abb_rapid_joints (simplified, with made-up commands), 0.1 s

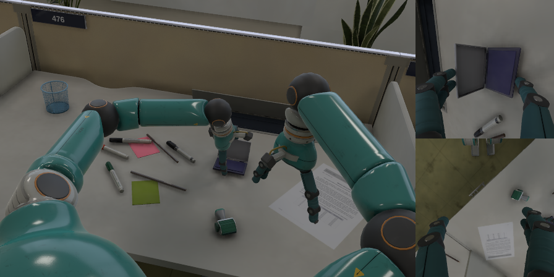R joints 147 43 -82 80 117 -98 -20, 507 -1 1000, 0 0 -100, 0 100 0, 126, tips 0 -75 146, 12 74 147, -12 74 147. L joints 96 72 -58 85 -119 77 -106, 694 363 802, 45 21 -87, -69 -53 -49, 109, tips 0 66 149, 12 -59 147, -12 -61 148. Torso joints 319. Camera -46 -375 1576, 54 61 -57, 78 -63 6
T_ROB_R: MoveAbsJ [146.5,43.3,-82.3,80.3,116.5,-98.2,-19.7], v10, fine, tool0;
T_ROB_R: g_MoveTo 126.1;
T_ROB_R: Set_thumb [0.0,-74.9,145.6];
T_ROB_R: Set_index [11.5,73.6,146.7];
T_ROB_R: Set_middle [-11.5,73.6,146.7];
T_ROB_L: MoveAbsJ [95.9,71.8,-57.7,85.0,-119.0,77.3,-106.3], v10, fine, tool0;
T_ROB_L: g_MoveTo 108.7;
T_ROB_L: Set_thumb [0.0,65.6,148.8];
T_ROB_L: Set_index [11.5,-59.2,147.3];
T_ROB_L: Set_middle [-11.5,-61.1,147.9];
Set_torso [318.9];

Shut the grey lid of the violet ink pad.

T_ROB_R: MoveAbsJ [146.6,43.3,-82.3,80.2,116.5,-98.2,-19.8], v10, fine, tool0;
T_ROB_L: MoveAbsJ [95.2,72.5,-58.2,88.4,-122.2,77.1,-103.2], v150, fine, tool0;
T_ROB_L: g_MoveTo 108.6;
T_ROB_L: Set_thumb [0.0,66.3,147.8];
T_ROB_L: Set_index [11.5,-57.4,147.3];
T_ROB_L: Set_middle [-11.5,-60.2,148.1];
